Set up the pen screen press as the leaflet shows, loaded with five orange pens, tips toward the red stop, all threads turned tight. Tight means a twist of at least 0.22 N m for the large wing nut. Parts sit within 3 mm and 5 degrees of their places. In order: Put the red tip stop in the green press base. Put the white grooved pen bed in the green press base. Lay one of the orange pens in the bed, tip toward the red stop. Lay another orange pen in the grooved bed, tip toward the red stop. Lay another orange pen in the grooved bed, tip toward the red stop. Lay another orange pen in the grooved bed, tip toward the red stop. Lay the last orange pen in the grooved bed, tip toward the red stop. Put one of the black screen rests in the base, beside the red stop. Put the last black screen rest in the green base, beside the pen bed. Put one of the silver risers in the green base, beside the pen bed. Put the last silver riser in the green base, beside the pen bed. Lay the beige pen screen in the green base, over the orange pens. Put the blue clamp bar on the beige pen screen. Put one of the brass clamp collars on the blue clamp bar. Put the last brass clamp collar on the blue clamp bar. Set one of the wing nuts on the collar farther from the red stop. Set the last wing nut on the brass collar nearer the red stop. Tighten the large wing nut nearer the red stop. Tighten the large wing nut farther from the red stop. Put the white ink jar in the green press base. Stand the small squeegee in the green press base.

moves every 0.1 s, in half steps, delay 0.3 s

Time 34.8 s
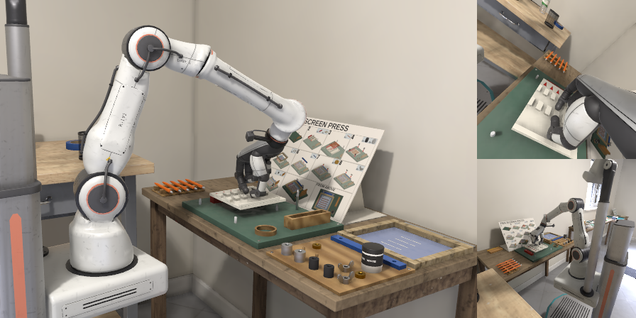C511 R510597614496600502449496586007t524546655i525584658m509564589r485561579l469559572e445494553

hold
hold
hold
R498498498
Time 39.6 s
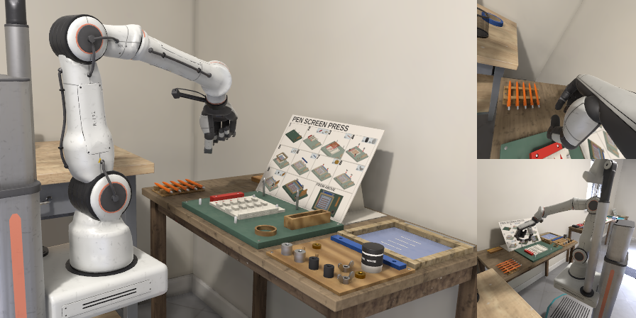C511 R476572649496599513511488599006t524547654i525586656m509562605r486557594l470556584e412490537

R462506527506522498500
R465506521504518496500
R471506518504516498500
R471508518504518498500
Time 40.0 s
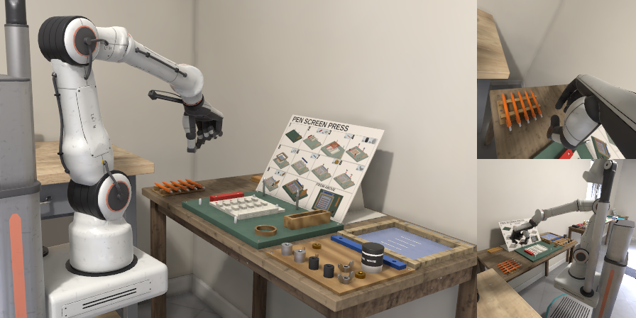C511 R467573657501599516531485594006t524547655i525586656m509562605r486557594l470556585e409491528

R471508516504518498500
R469508516504518498500
R471510516502518498500
R473512516502518498500
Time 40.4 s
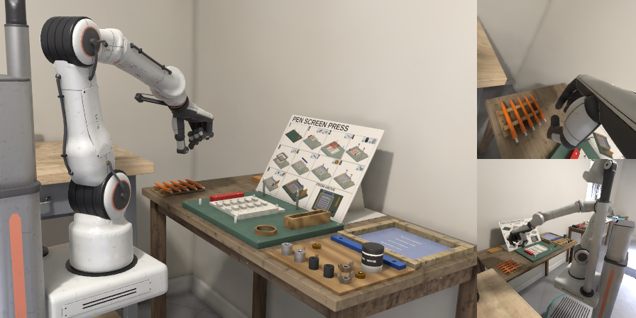C511 R460575661506598517543482589006t524547655i525586656m509562605r486557594l470556585e411492525

R471514516504518498500
R465520515504522498500
R461524517504526496500
R455534519504532496500
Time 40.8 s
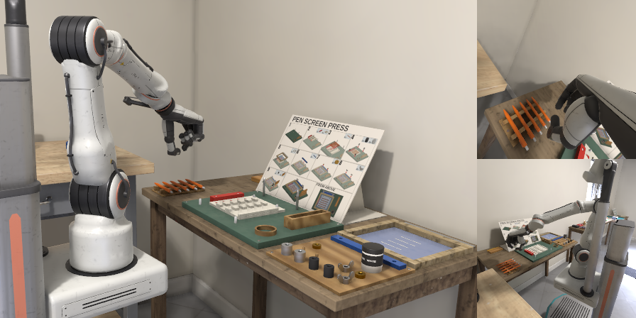C511 R454577665510598518554480582006t524547655i525587656m509562605r486557594l470556585e415491526

R451548518504534496500
R455564511502534494500
R460582505502532494500
R474580500502522496500
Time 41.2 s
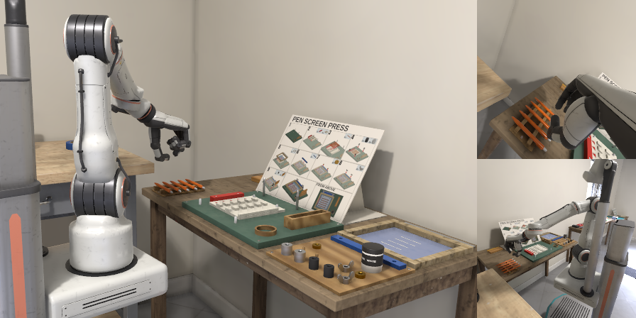C511 R445584669516597518570476568006t524547655i525587656m509562605r486557594l470556585e419490534

R488560497500510500500
R498534496
R500514498
R502500500500500500500
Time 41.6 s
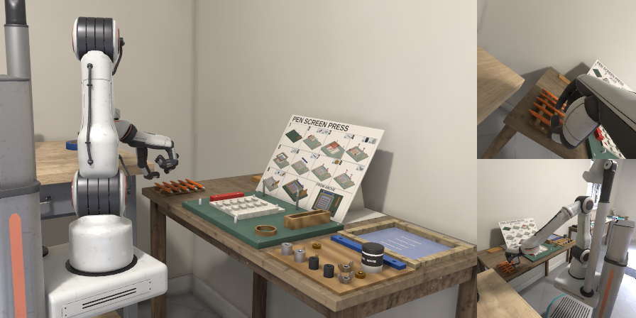C511 R439598670524596515580472553006t524547655i525587656m509562605r486557594l470556585e417490553

hold
R500498498
R502504496
R506514494
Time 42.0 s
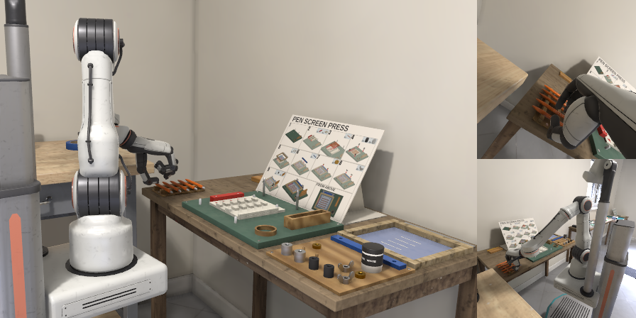C511 R438603670524596515581472551006t524547655i525587656m509562605r486557594l470556585e416490557

R508522493500498502500
R504524496
R502520498500500500500
R500514500
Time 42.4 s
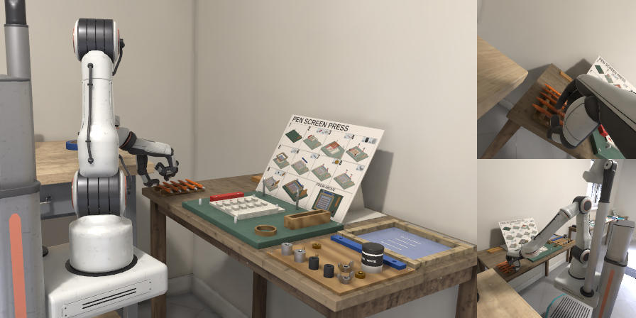C511 R439605669524596515581472552006t524547655i525587656m509562605r486557594l470556585e416490557

hold
hold
hold
Rt500505499i500495500
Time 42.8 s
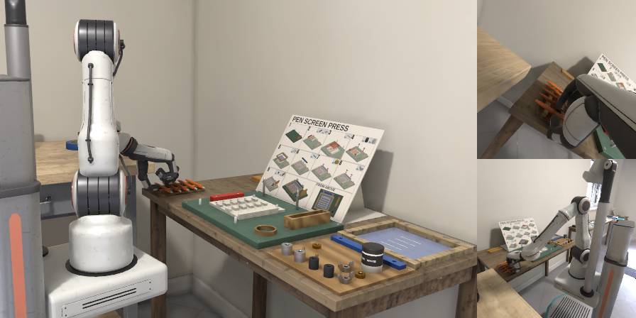C511 R439609669523596515581472552006t524547655i525586656m509562605r486557594l470556585e416491560

R502500498
Rt500505500
Rt500503500i501495500
R500498498i501495500
Rt500503500i501495500
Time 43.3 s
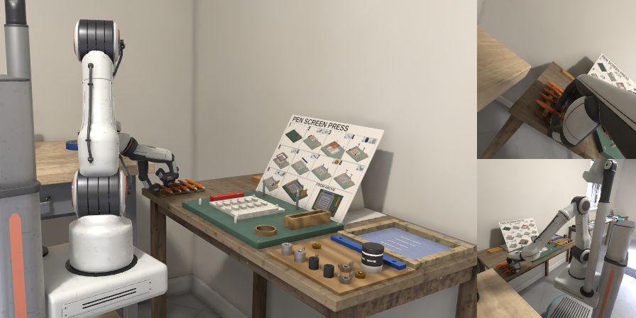C511 R439609669523596515581472552000t525551654i525583657m509562605r486557594l470556585e416491560

Rt500499500i500499500
Rt500502498i500498498m500500499r500500498l500500499
Rt501504497i501495497m500499495r500500496l500500496
Rt501506497i501494497r500500496l501500496
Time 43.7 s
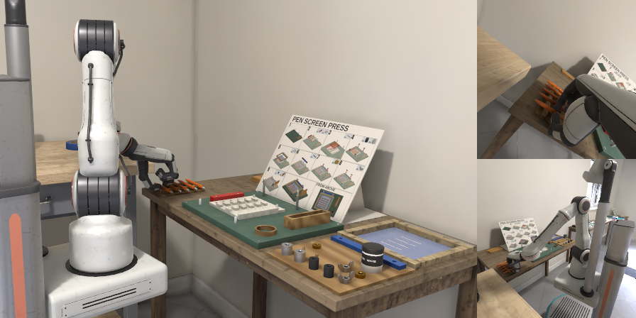C511 R439609669523596515581472552000t525553655i526579657m509562605r486557594l470556585e416491560

Ri501496498m500500495r500500496l501501496
Rt500506498i500494497m500500495r500500496l501501496
Rr500500496
Ri501494497m500500496r500501496l500501497
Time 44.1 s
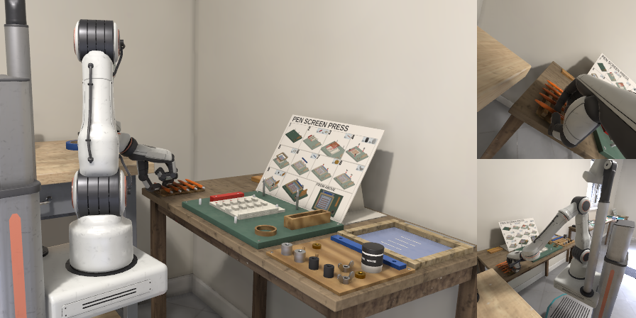C511 R439609669523596515581472552000t525553654i527578656m509561601r486557591l470556582e416491560

Rm500500496r500501496l500501497
hold
Rm500500496r500501496l500501497
R502500498
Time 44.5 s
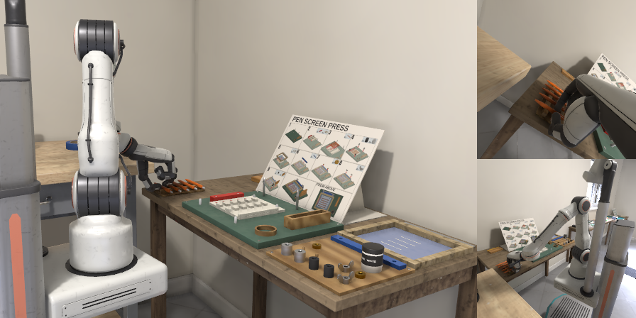C511 R439609669523596515581472552000t525553654i526578656m509561596r486557586l470557577e416491560

Rm500501497r499501497l500501497
hold
Rm500502498r499502499l500501499
hold
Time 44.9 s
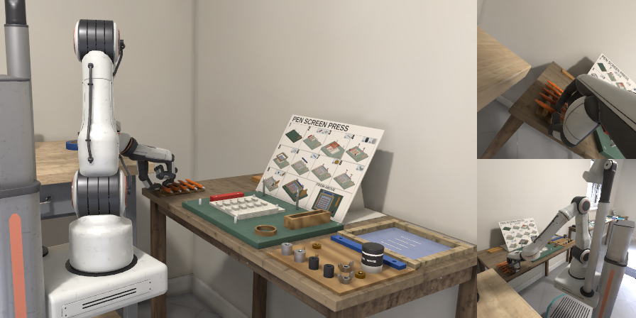C511 R439609669523596515581472552000t525553654i526578656m509562591r486558581l469559573e416491560

R502498498
R504488498r500502499
R507478491500500502500
R526474474498500504500
R547476452495500508500
R563476435493500511500
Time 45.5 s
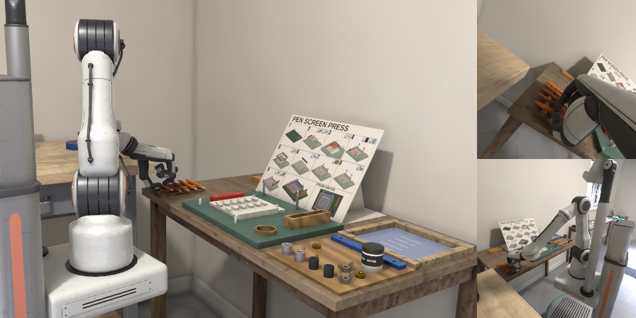C511 R440607669523596515581473552000t524553654i526578656m509564589r486561580l469560572e416491559

R573476426491500513500
R576482422491500513500
R576484422491500513500
R576486422491502513500
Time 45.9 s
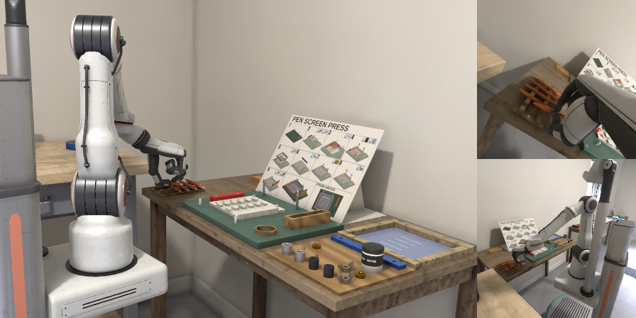C511 R448603660518598512582479553000t524553654i526578656m509564589r486561579l469560572e419489545

R576486422491502513500
R576490422489500511500
R574492422489500511500
R576494422489502513500
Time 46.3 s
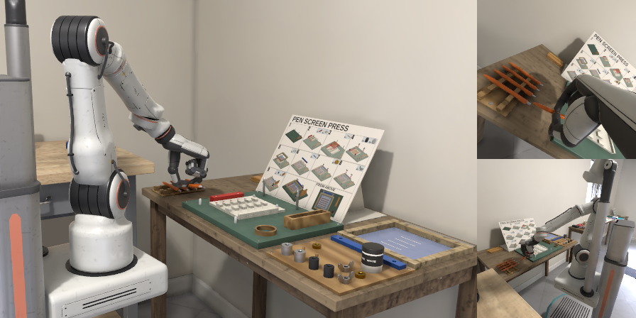C511 R464600642507600506584491554000t524553654i526578656m509564589r486561579l469560572e415491527

R575496424489502511500
R573502424489500511500
R569506429491500511500
R550512448492500507500
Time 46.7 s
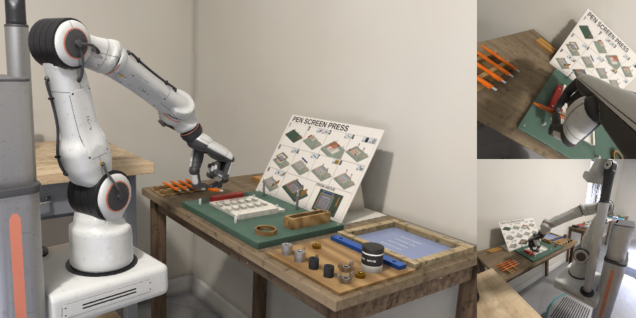C511 R481598623494600498584506554000t524553654i526578656m509564589r486561579l469560572e406493524

R530516470494500502500
R511512487496500500500
hold
R500500498
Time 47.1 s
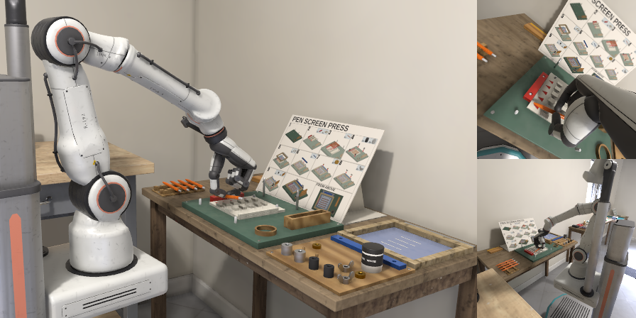C511 R494600610487599494583514554000t524553654i526578656m509564589r486561579l469560572e404492531

hold
hold
R500502500502500502500
R500504498506502506500
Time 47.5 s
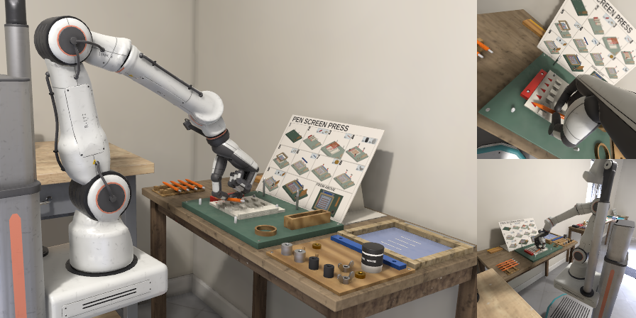C511 R494601609487599493583515553000t524553654i526578656m509564589r486561579l469560572e405491532

R500506498511504507500
R500508498515504509500
R500508498515504509500
R500508496515506507500
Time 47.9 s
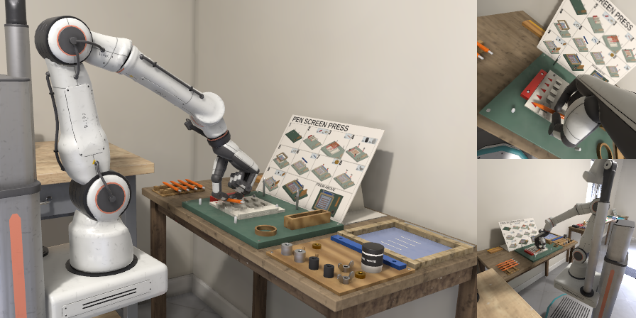C511 R494602609484599496583516553000t524553654i526578656m509564589r486561579l469560572e405491533

R500506496513504507500
R500506498508502505500
R502506500504502504500
R500510500
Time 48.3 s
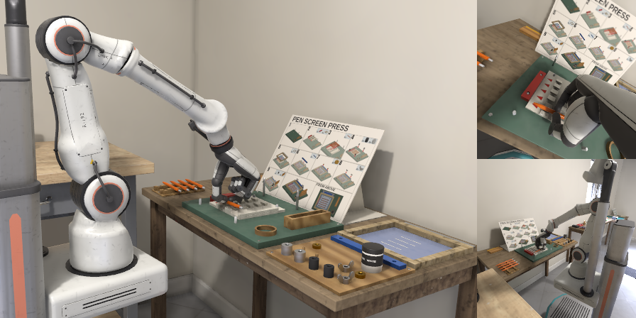C511 R494604609478597507584515552000t524553654i526578656m509564589r486561579l469560572e404491534

R500508498
R500508498
hold
hold
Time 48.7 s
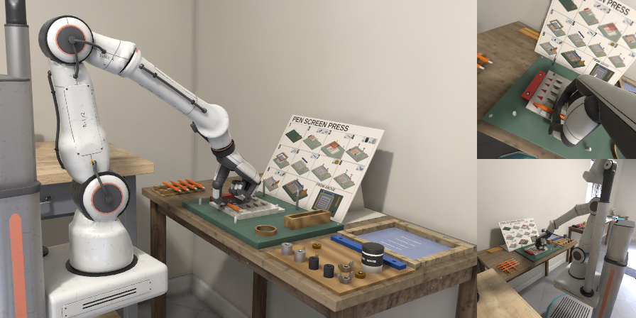C511 R494605610476597510584516552000t524553654i526578656m509564589r486561579l469560572e405491536

hold
Rt501503499i501497499
Rt500499500i500499500
Ri500501500
Rt500498500i500502500
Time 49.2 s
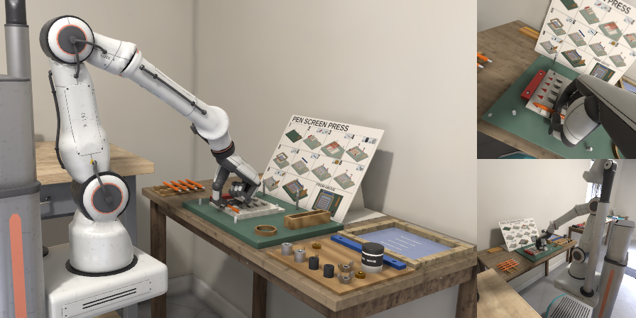C511 R494606609476597510584515552000t524553654i526578656m509564589r486561579l469560572e405491536

Rt500498500i500503500
Rt500496500i499506500m500499503r500499502l500499502
Ri499506500m500499508r500500505l500500504
Rm500497510r500498505l500498505
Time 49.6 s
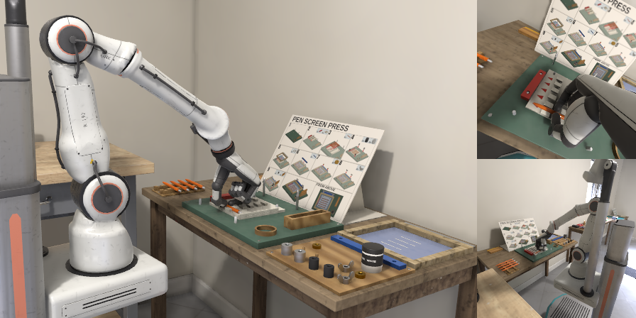C511 R494606609476597510584515551000t524552654i526579656m509564589r486561579l469560572e405491536

Rm499498510r500497509l501497508
Ri499501500m499500508l501498505
Rm500500503r500501505l501500504
Rm500501503r500500503l501500502
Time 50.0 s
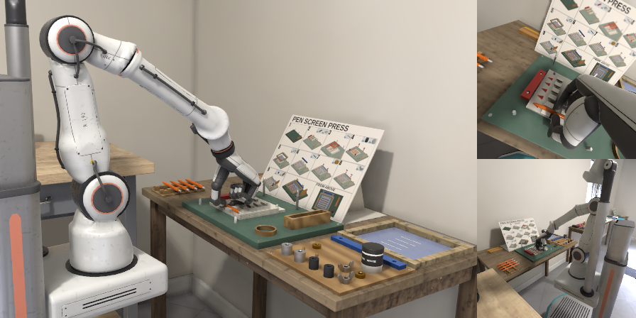C511 R494606610476597510584515552003t524549654i526585657m509561598r486560585l468558577e405491536

R502500502i500499500m500501503r500500503l501500502
Rr500499502
R502494500r500499502l500499502
R500482500
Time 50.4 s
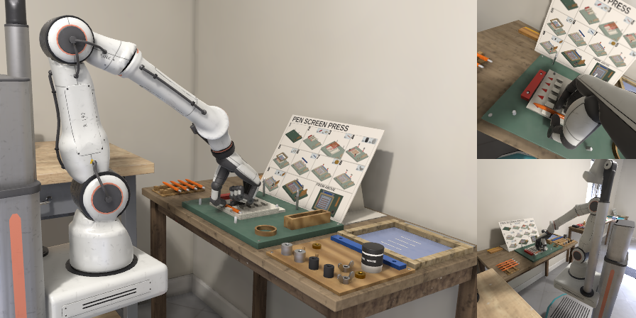C511 R494606610476597510584515552004t524548654i525586657m509561603r486558592l469557582e405491536

R489476513502500496500
R472476534501500492500l501500500
R458480551501498488500l501500500
R450486560501498486500
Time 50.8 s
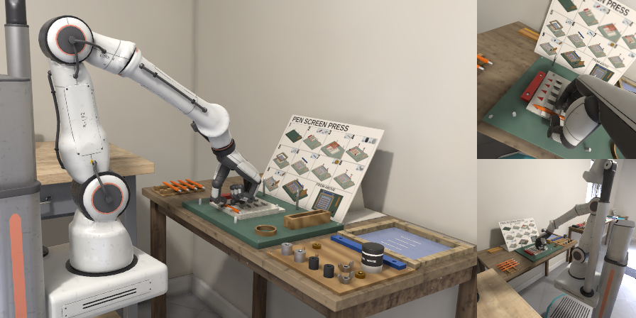C511 R494604610477597510584515551004t524548654i525586657m509562605r486557594l469556584e405491536

R445490564501498486500t500499501i500501500
R445492564503498488500
R447494564503500488500
R448496562503500488500t500499500
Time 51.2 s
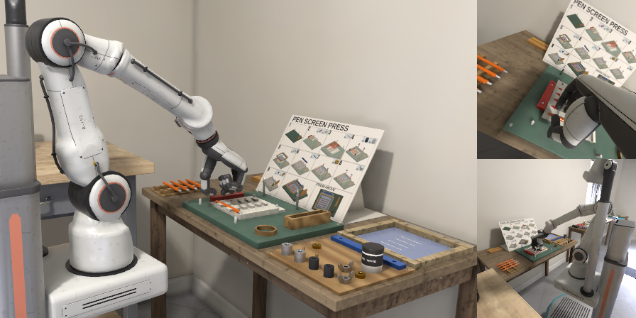C511 R485600621486599510585507552004t524548654i525586657m509562605r486557594l470556584e402492528

R449496564503500488500
R445496568503500488500
R439498575503500486500
R434500581505498484500
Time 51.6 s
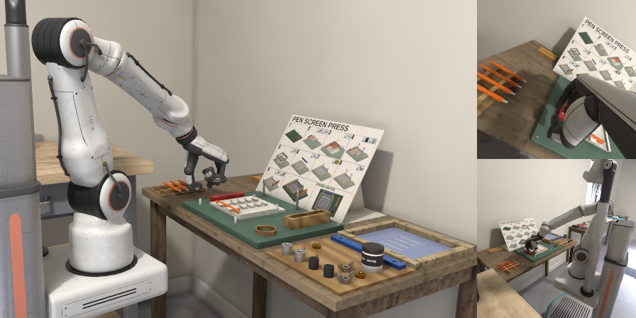C511 R474599635497599511585497553006t524547655i525587657m509562606r486557594l470556584e408492524

R434502583505498484500
R432504583503500484500
R434510581503500484500
R436514577503500484500
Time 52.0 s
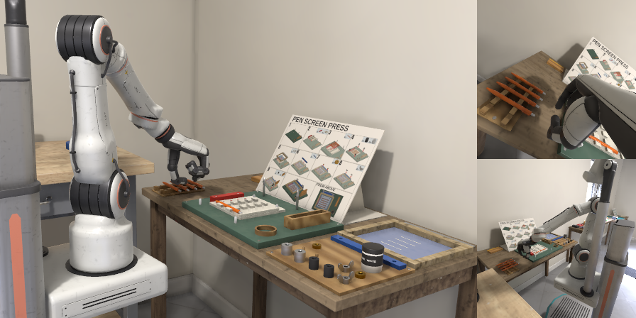C511 R461599652509599512584486553006t524547655i525587657m509562606r486557594l470556584e417490531

R450518558503500488500
R470518534
R489512513502498500500
R498504504502498500500
